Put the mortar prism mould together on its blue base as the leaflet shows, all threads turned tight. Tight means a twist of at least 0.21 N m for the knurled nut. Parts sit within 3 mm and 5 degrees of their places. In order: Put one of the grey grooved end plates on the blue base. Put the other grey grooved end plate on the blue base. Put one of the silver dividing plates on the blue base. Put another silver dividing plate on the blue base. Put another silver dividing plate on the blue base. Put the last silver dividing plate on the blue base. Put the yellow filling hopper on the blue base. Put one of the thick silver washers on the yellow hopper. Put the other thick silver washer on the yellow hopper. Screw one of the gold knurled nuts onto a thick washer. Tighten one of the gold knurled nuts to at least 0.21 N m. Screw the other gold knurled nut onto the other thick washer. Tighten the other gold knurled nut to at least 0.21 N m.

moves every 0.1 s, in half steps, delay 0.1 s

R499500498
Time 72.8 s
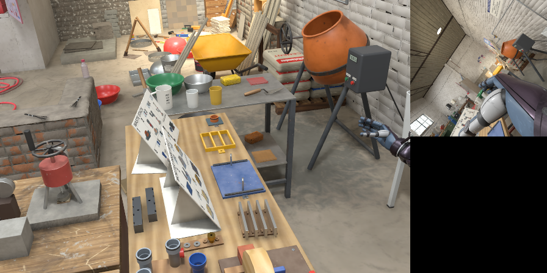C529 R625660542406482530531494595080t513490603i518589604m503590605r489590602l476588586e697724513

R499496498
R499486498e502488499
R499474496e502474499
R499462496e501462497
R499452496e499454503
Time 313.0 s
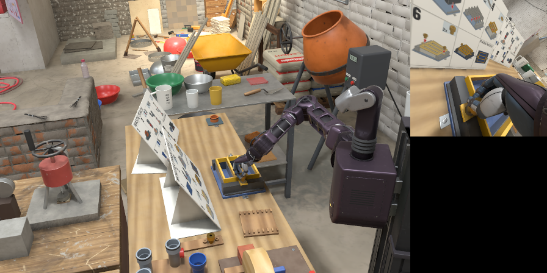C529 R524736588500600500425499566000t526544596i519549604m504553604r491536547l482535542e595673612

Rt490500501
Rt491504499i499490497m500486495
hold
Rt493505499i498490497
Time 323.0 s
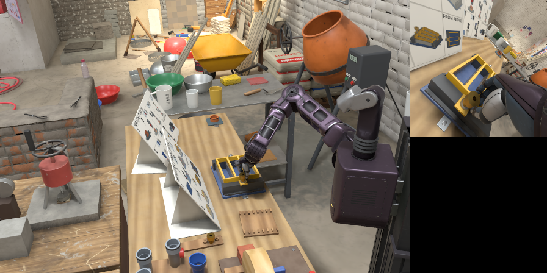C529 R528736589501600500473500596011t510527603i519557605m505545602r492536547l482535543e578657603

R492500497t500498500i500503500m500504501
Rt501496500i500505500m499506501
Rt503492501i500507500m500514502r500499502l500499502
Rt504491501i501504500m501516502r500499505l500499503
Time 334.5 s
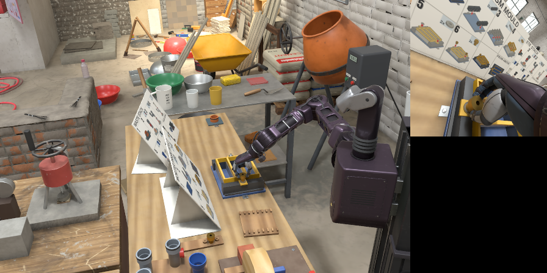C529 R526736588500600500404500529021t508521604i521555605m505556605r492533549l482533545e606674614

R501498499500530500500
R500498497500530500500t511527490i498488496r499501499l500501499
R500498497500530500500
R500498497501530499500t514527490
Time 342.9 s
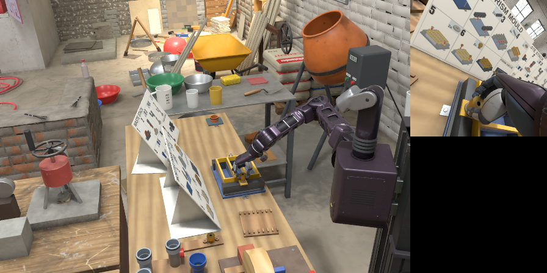C529 R525736587499600500402499518010t525530602i520551604m503555605r491536547l482535543e607675614

R503498503t487490502i501503501m502502500
Rt486480505i501507501m502505501
Rt486479504i501508501m501507501
Rt488472503i500512500m500510500r500498502l500500502
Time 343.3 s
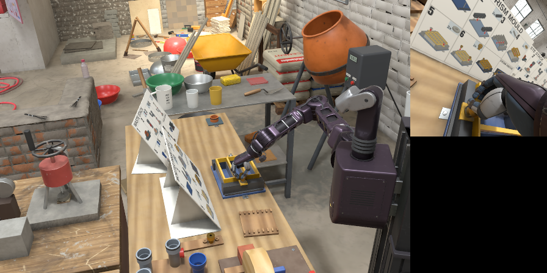C529 R524735587499600500402499518009t524534601i521555605m505557605r491536547l482535543e606674614

Rt486469503i500509500m500507500r500498505l500498504
Rt484467502r500498505l501497504
Rt482473499i499502500r500500502l501499504
Rt497499500r500500502
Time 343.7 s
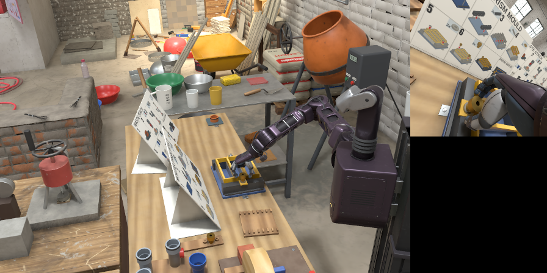C529 R526736589499600500402499519048t510504604i521565605m505565605r491533552l482533547e607674614

Rt503510501l500500501
Rt506512502r500500502l500500501
Rt504508501r500500502l500500501
Rt502504500
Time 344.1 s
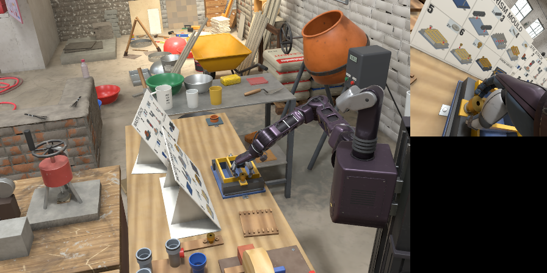C529 R526736588499600500402499519042t512510605i520565605m505565605r491534554l482533549e607674614

hold
R500486497r500500501l501500501
R500468497
R500448489500496500500
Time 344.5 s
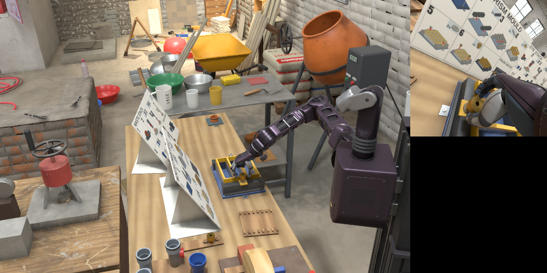C529 R525733588499600500402499518039t513513605i520565605m505565605r491533555l482533550e608674614

R500440473500492500500
R498456442500482500500
R496482411501474499500
R494498391501468499500e442482491
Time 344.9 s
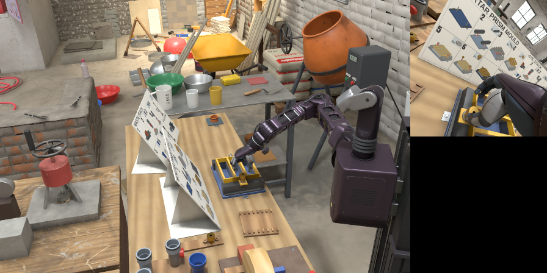C529 R525725580499600500401499510039t513513605i520565605m505565605r491534555l482533550e607672614

R494502388500466500500e435482486
R496502387500466500500e434480485
R496504389500466500500e430484480
R494504391500466500500e423488473
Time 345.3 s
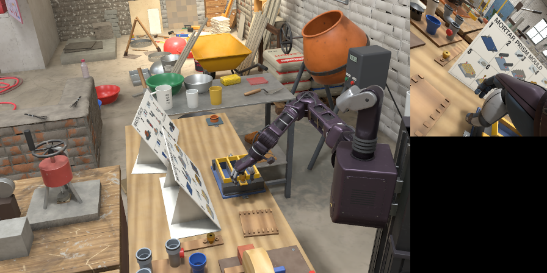C529 R524725558500600501401500487039t513513605i520565605m505565605r491534556l482533550e594668611

R493502389499466499500e418490467
R486506390499466499500e414492460
R474508393500466500500e411492451
R459512399500468500500e413496444
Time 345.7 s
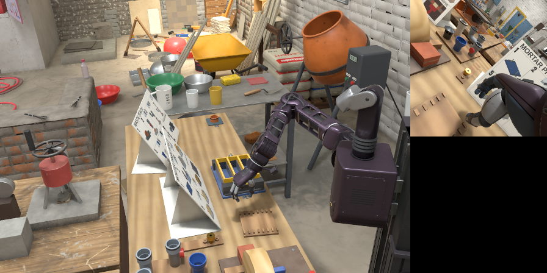C529 R521727534500600501408500461039t513513605i520565605m505565605r491534556l482533550e572665601

R444516407499468501500e418502437
R429520424499472501500e427504436
R419522439499476501500
R416524453500480500500
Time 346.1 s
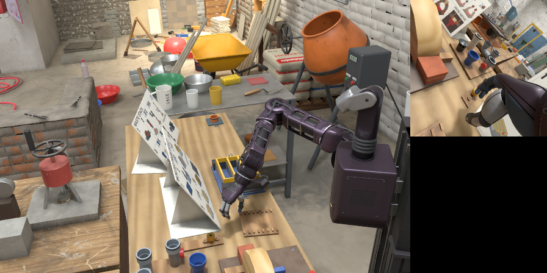C529 R510730519500600500416500445039t513513605i520565605m505565605r491534556l482533550e560665591

R419526463500482500500
R433530478500486503500
R447532492500492503500
R462532503
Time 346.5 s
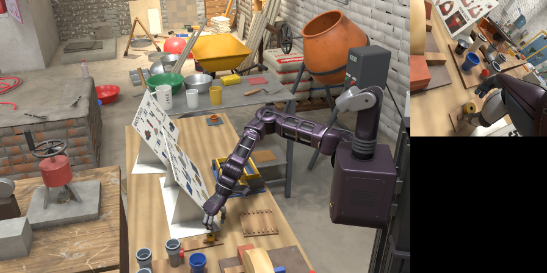C529 R494737512500600500424500435039t513513605i520565605m505565605r491534556l482533550e549670579

R474526507500500500500
R488516505
hold
hold
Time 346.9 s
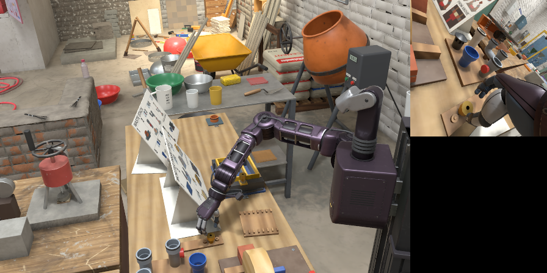C529 R491740514500600500424500435039t513513605i520565605m505565605r491534556l482533550e548673577

R501500499
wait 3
R501510499500498500500
R503524497e499512499
R503534497500498500500e497518497
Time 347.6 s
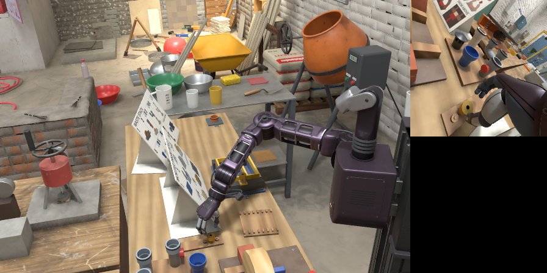C529 R491742514500600500424500435039t513513605i520565605m505565605r491534556l482533550e548674577

R500534497e496518496
R500528497e497516497
R500520497e497512497
R503510497e499506499
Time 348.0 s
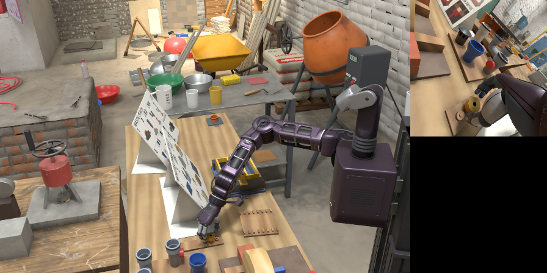C529 R491748514500600500425500434039t513513605i520565605m505565605r491534556l482533550e547677576

hold
hold
hold
Rt500505500i500495500m500495500
hold
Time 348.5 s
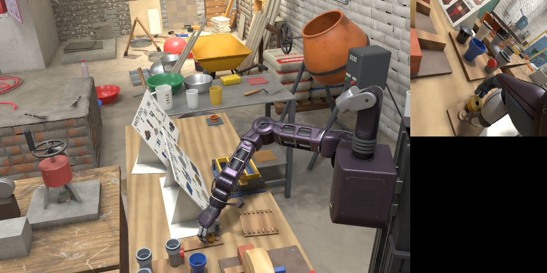C529 R491749514500600500425500434039t513513605i520565605m505565605r491534556l482533550e547678576

Rt500505500m500495500
Rt500504500i500496500m500494500
Rt500504500i500496500m500495500
Rt500504500m500494500
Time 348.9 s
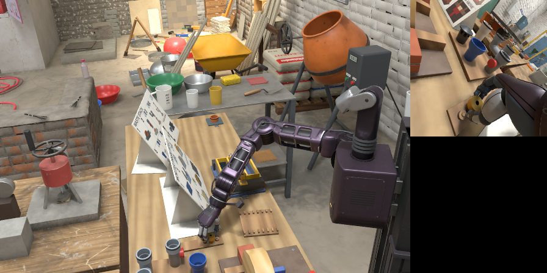C529 R491749514500600500425500434028t513519605i520560605m505559606r491534556l482533550e547678576

Rt500499500i500496501m500500499
Rt500505499i500499500m500497499
Rt501515496i499496498m500493497r500501498l500500498
Rt502524493i499492497m499489496r500500497
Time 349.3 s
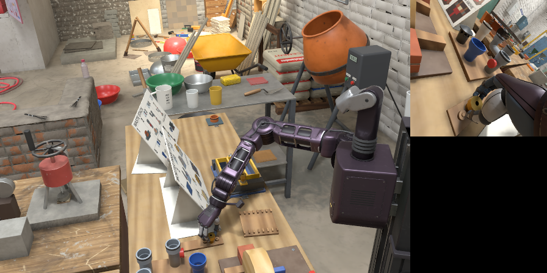C529 R491749514500600500425500434025t513519605i520557606m505557605r491534555l482533550e547678576

R500490497t502525492i499490497m499488495
R500474497i499489497m499487495r500500498l501500498
R506452495t501519494i499491498m500488496r500500498
R519434488t501516495i499493498m500490496r500500498l501500498
